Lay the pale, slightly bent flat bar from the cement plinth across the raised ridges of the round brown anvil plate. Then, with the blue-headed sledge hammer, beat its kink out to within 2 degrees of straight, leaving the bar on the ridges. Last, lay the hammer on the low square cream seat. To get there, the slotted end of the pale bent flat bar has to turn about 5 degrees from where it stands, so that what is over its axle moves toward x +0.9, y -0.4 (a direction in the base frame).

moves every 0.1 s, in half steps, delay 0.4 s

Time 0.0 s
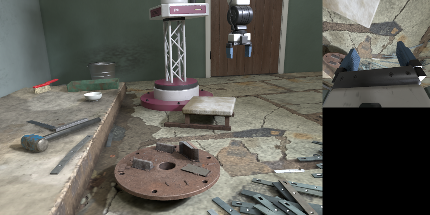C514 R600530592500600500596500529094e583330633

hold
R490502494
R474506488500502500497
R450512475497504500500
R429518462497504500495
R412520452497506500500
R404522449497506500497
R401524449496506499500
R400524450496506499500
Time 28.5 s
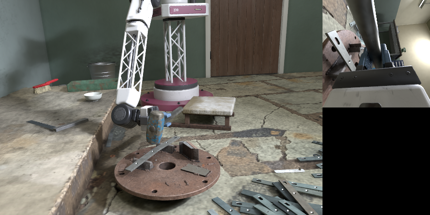C514 R506578500590499456503400509025e487449606

R481400465461498496500
R504480490493498502500
R540620543542500507500
R563702584567504508500
R530594542526504507500
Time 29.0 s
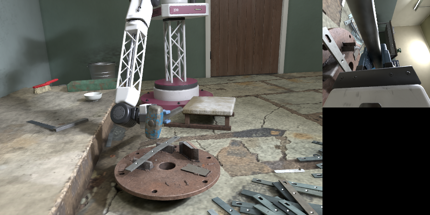C514 R505571498590492457501402520025e487448606

R490474494493502499500
R470418474482502493500
R472418471480502493500
R469402468468500494500
R466380457457498494500
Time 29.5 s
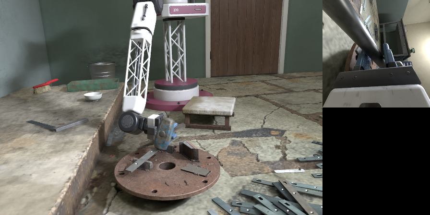C514 R511590505590505457507400502032e491456608

R495478490492500501500
R539622544539502507500
R564704582569504507500
R530594542533502502500
R488466492489500498500
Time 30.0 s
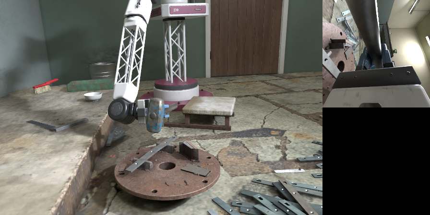C514 R504566496590491458501403524025e487445605

R471412469473500495500
R475410468469500497500
R472398465461500496500
R467382458454498495500
R495480490489500501500
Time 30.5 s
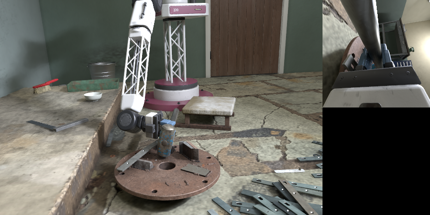C514 R510586503590503457504400502026e490455607

R537620543537502506500
R564704582567504508500
R531594540526502504500
R489456485477500502500
R472410471476498495500
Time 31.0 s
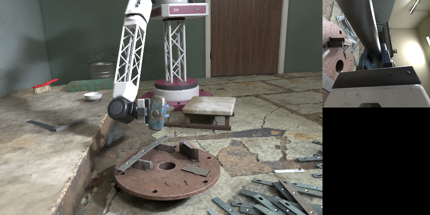C514 R505572497590496457503401516025e487445605

R477418472474498496500
R486452485481498497500
hold
hold
hold
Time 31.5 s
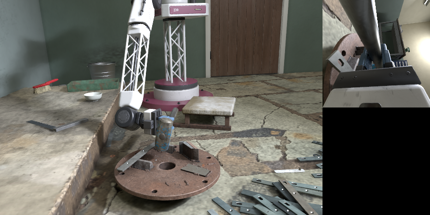C514 R508581501590501456504400507026e489452607

R501490498
R501490498490500499500
R497484500487500499500
R473438500474500496500
R449396504461500493500
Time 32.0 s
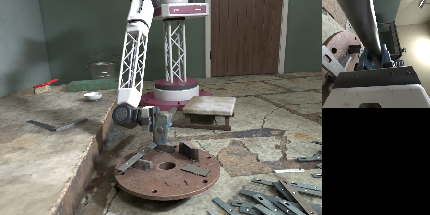C514 R507578500590499457503400509025e488449606

R480480520493500499500
R540628551542502510500
R573702574569502512500
R532584533523502507500
R485450484476500500500
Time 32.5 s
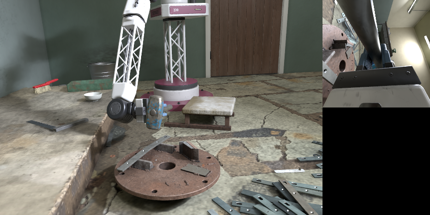C514 R501566501590489457500403525025e485443606

R468410472467500495500
R470412474467500495500
R467394468458498493500
R464388466456498493500
R500496497494500500500
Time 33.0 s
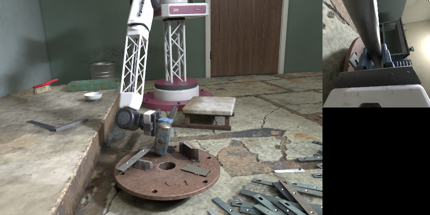C514 R507585507590503456504400502026e487451607

R550640543545502510500
R572698570566502512500
R527570526518502507500
R498492499494500500500
R505506507
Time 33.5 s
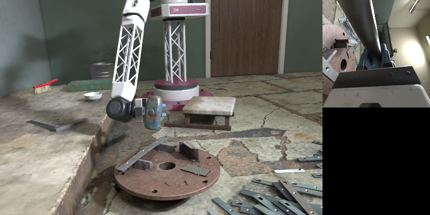C514 R503573503590496456502401515025e484442606

hold
R498494499
hold
R500494500494500500500
R489458488482500500500
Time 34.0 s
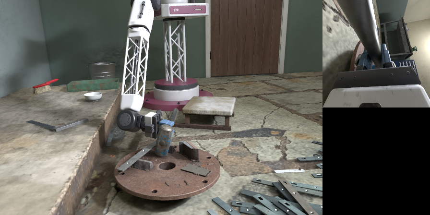C514 R509590510590506457504400495025e488453608

R473408474463500500500
R471404469460500500500
R486448483
hold
R498492499
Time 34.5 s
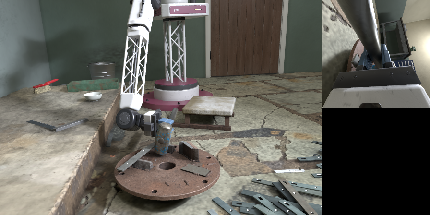C514 R508586508590503456504400500025e488451608

hold
R494488498489500501500
R479482500489500501500
R457472500484500500500
R429458499479500500500
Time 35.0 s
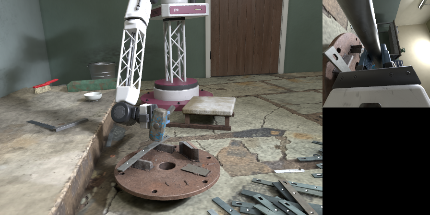C514 R505577505590499456504401511025e486445606

R412452500476498500500
R402448500477500502500
R411454499479500500500
R431462501482500500500
R457474500486500501500
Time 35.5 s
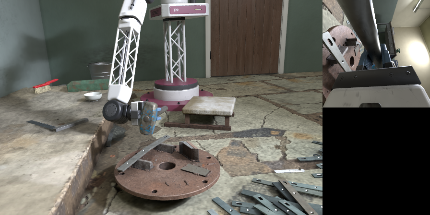C514 R494572506590495457504402519025e481444608

R482484500
R496490499493500499500
hold
hold
hold
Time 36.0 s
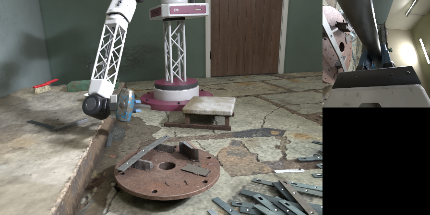C514 R476564506591491458504404529025e469442611

hold
hold
R503492500
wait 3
R504496501497502500500
R512500505504502498500
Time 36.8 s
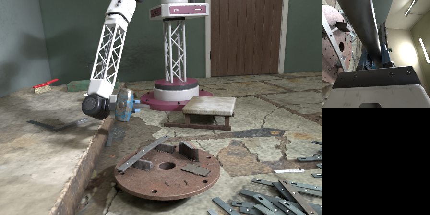C514 R476564506590491458503404529025e469442611

R519506509512502495500
R524508513517504493500
R527512515521506491500
R528512516522504493500
R529514515521504494500
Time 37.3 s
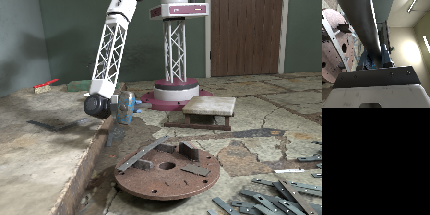C514 R478565507590492457502403522025e470441611

R528514514518504494500
R523524510510502495500
R516532506501500498500
R511540502
R508538497
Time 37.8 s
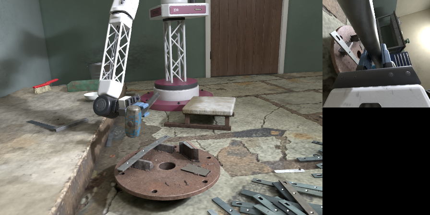C514 R485571511587499450495400493025e472437609

R514524491492500501500
R520506486
R524496484
R526492483
R524492484
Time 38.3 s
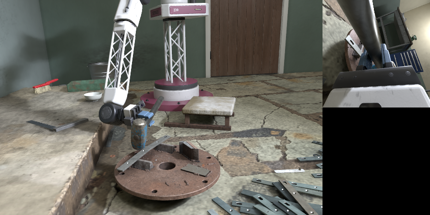C514 R489581511587500450493401487025e475445610

R523490486
R514492491
R504492495
hold
hold
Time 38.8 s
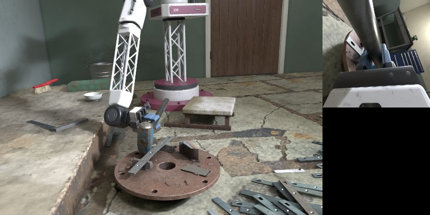C514 R495582508586500450492401486025e480448609

R500492500494500500500
R497490500
R492480503
R483464507490502502500
R471442509490504502500
R457428513489508501500
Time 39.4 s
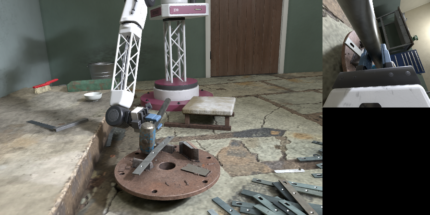C514 R496582507587500450492401485025e481448608

R429442521486514501500
R405466526483522501500
R392482533484526500500
R392482530484524500500
R391486525486520504500
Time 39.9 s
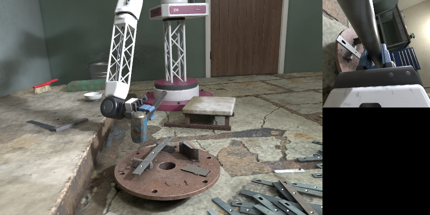C514 R489571509584499445492401489025e476437608

R389494520491516508500
R389500512497510513500
R390506505500504518500
R389510496502502523500
R389512496503502524500
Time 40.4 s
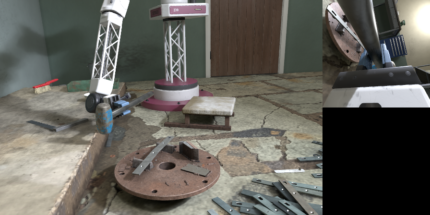C514 R460569517570495429491400498025e461432615

R388510495505502525500
R388512498505500525500
R388512498505500528500
R394514498506500529500
R412512498508502533500
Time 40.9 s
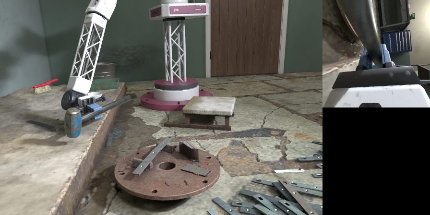C514 R431573517568511428505401490025e446435622

R436510497511500536500
R456508499513498537500
R463506500513498537500
R467506501511498536500
R470506501511498536500
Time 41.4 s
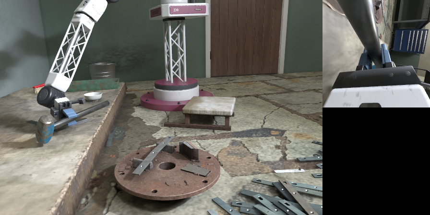C514 R406579517563536431528407476025e435439628

R476506500513498537500
R480504501513498537500
R486504501513496537500
R492506501514496536500
R497506500514496536500
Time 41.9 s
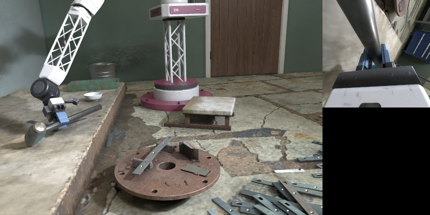C514 R396584517549565442553425460025e434433627

R497504500514496536500
R497504500511496533500
R500506500509498529500
R500506500509500523500
R502506501507500519500
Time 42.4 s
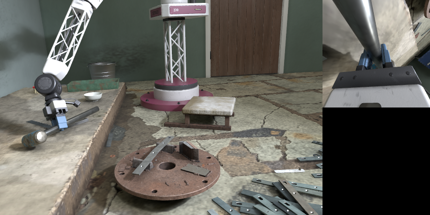C514 R393589518527586457572452450025e438426621

R503506503508498515500
R505508504506498511500
hold
hold
hold
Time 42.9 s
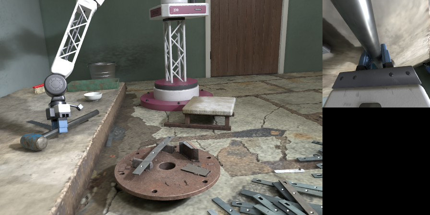C514 R392592518507594467581475447025e442422616

R505500504508498497500
R505502504514498499500
R505504504524498500500
R503504505530496499500
R502520507543496500500
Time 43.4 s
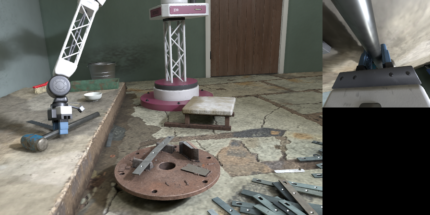C514 R392593518502595468582480447025e444422615

R502520507543496503522
R502516507534498503500
R503512505523498501500
hold
R500502503
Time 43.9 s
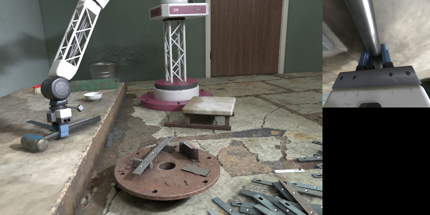C514 R393596519501599489584493446025e446427612

hold
R500502500
R497498495
R492492488
R492488485
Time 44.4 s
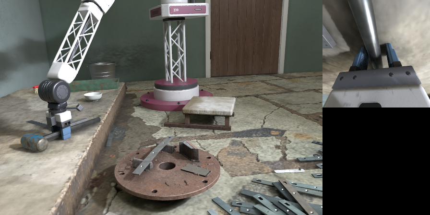C514 R393597519500600502584500446047e448435612

R492488485
hold
hold
hold
hold
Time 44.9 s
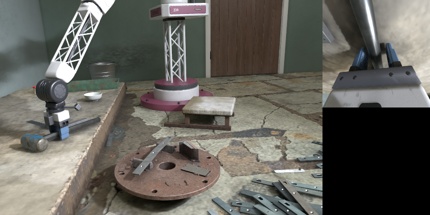C514 R391596517501600502584501447047e449436612

hold
R497500500
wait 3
R497504497497500503496
R495506496495500503492
R495508496495500503500
R495506496495500503500
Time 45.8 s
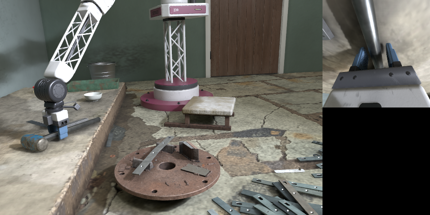C514 R391595516501600502584501447047e448437612

hold
hold
R500500500
R500500500500500500461
hold
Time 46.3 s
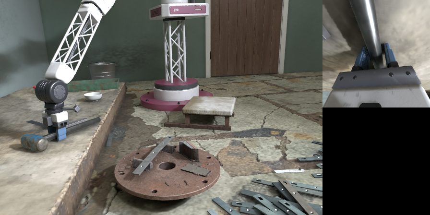C514 R390597515498600498584501446039e448437612

hold
hold
hold
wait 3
R500496500
R500486500501500498500
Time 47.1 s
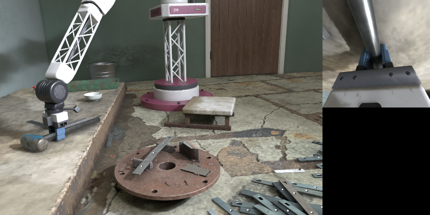C514 R390597515498600498584501446025e448437612

R500476500504500498500
R498466499505502497500
R497468495
hold
R497478492495498503500
R498468496
R498470496495500503500
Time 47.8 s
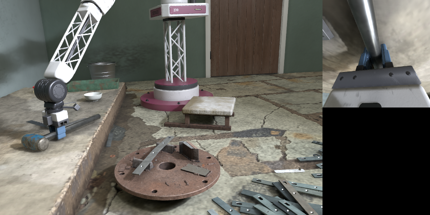C514 R390595517501600502584501446025e448437612

hold
R498488499
R498486499496500502500
R501480496493500499500
R508478497490500494500
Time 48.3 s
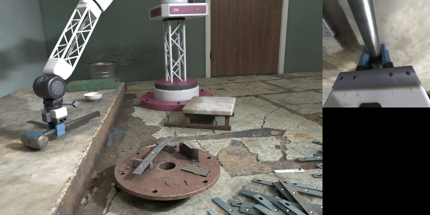C514 R390592516500600501584500446025e448433611

R513476498488502487500
R517470499485502481500
R524464500483502474500
R528462501481502470500
R527460500481502467500
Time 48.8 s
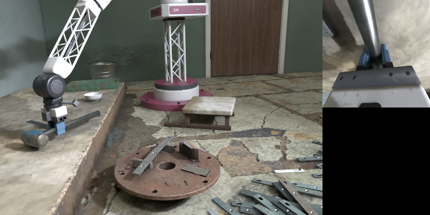C514 R391591516503600499584497447025e447431611

R527460500478502468500
R528460501478502468500
R531460498481504467500
R542460491481502467500
R563466489481502467500
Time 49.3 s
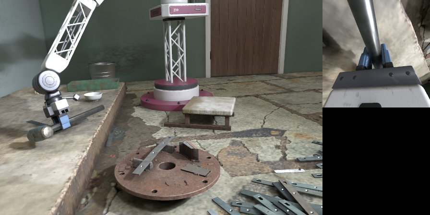C514 R398585516528595487580469448025e443425613

R585472478482502469500
R598476469485502471500
R607480466485500474500
R607480466486500477500
R607478466486500477500
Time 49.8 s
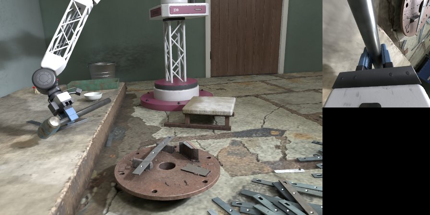C514 R410579515555579473565439454025e441422615

R607478466486500477500
R608482467487500475500
R608482467488500477500
R607480466487500478500
R605478464486500477500
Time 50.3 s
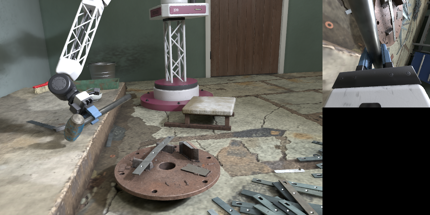C514 R437575506572560465547421460025e451424609

R607480466487500475500
R608482467487500475500
R608482467486502477500
R607482468486502477500
R605480467486500477500
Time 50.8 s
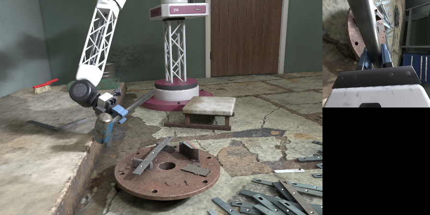C514 R463573498582543461530411466025e465429604

R604482469486498477500
R593486472487500478500
R578486475489502482500
R558486482491500486500
R539486489
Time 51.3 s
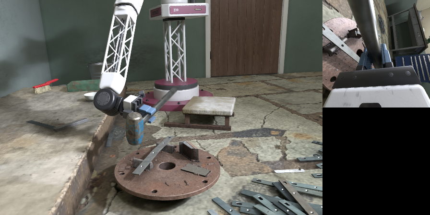C514 R491570489588520457509404474025e480436600

R518490494494500498500
R505492497
hold
hold
R500492500
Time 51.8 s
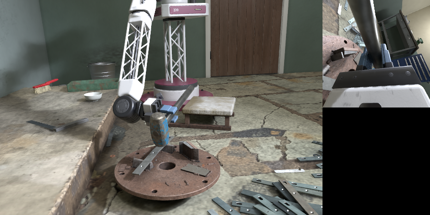C514 R512568483590502457492402480025e492444598

R500504500
R500522497
R501540496
R502550494
R498546499
R493532505
